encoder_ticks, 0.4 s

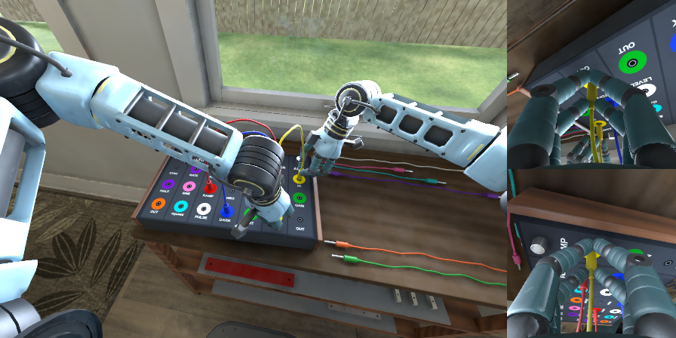R joints 91 27 -93 76 -76 79 32, 533 -69 106, -6 26 -96, -96 -26 -1, 0, tips 19 -4 133, 19 8 133, -19 10 131, -19 -11 131. L joints 117 25 -114 125 -92 61 160, 376 14 108, 24 -14 -96, 50 87 0, 0, tips 19 4 133, 19 -8 133, -19 -10 131, -19 11 131. Torso joints 598. Base. Camera 127 14 537, 66 12 -74, 18 -98 0
3086,2358,987,2916,1188,2945,2414,0,19,-4,133,19,8,133,-19,10,131,-19,-11,131,3375,2331,751,3472,999,2737,3865,0,19,4,133,19,-8,133,-19,-10,131,-19,11,131,598,0,0,2048

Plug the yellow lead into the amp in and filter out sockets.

3073,2353,980,2909,1181,2935,2410,0,19,1,130,19,-1,129,-19,6,130,-19,-5,130,3356,2321,734,3463,981,2726,3870,0,19,-2,130,19,0,129,-19,-3,129,-19,5,129,597,0,0,2048
